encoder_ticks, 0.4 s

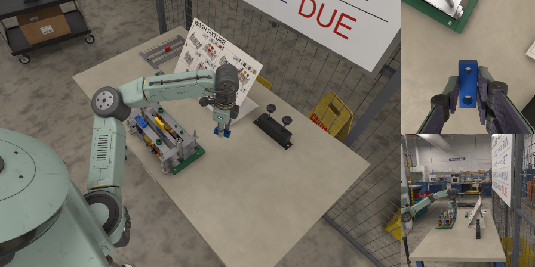R joints -58 110 75 95 -112 -102 19, 714 58 164, 1 0 -100, 87 49 1, 21. Torso joints 611. Base. Camera 281 -343 958, 37 45 -81, 77 -64 0
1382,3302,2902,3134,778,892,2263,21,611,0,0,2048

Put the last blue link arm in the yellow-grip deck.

1204,3287,2814,3191,753,826,2580,12,611,0,0,2048
